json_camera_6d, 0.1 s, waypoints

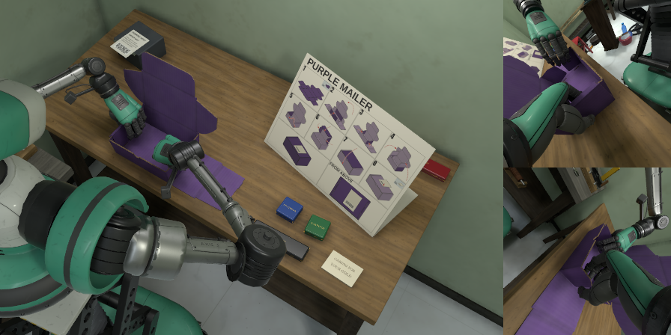R -206 -9 1483, 22 23 95, -88 -38 30, 24, tips 15 27 124, 21 66 125, 4 66 125, -12 67 122, -28 69 110. L -360 -101 1587, 1 54 84, -75 -55 36, 7, tips 16 -37 124, 21 -59 126, 5 -58 125, -13 -55 122, -27 -56 109. Base. Camera 2103, 0 -54 -84
{"right": {"position": [-0.206, -0.009, 1.483], "rotation": [-0.428, 0.895, -0.124, -0.877, -0.378, 0.295], "gripper": 0.024, "thumb": [0.015, 0.027, 0.124], "index": [0.021, 0.066, 0.125], "middle": [0.004, 0.066, 0.125], "ring": [-0.012, 0.067, 0.122], "little": [-0.028, 0.069, 0.110]}, "left": {"position": [-0.360, -0.101, 1.587], "rotation": [-0.661, 0.633, -0.403, -0.750, -0.552, 0.364], "gripper": 0.007, "thumb": [0.016, -0.037, 0.124], "index": [0.021, -0.059, 0.126], "middle": [0.005, -0.058, 0.125], "ring": [-0.013, -0.055, 0.122], "little": [-0.027, -0.056, 0.109]}, "base": [0.000, 0.000, 0.000]}

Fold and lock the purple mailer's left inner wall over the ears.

{"right": {"position": [-0.206, -0.010, 1.483], "rotation": [-0.428, 0.895, -0.124, -0.877, -0.378, 0.295], "gripper": 0.023, "thumb": [0.015, 0.027, 0.124], "index": [0.021, 0.067, 0.125], "middle": [0.004, 0.066, 0.125], "ring": [-0.012, 0.068, 0.122], "little": [-0.028, 0.070, 0.110]}, "left": {"position": [-0.359, -0.098, 1.586], "rotation": [-0.666, 0.626, -0.406, -0.746, -0.557, 0.366], "gripper": 0.007, "thumb": [0.016, -0.038, 0.122], "index": [0.021, -0.060, 0.126], "middle": [0.005, -0.059, 0.125], "ring": [-0.013, -0.055, 0.121], "little": [-0.027, -0.058, 0.109]}, "base": [0.000, 0.001, 0.000]}
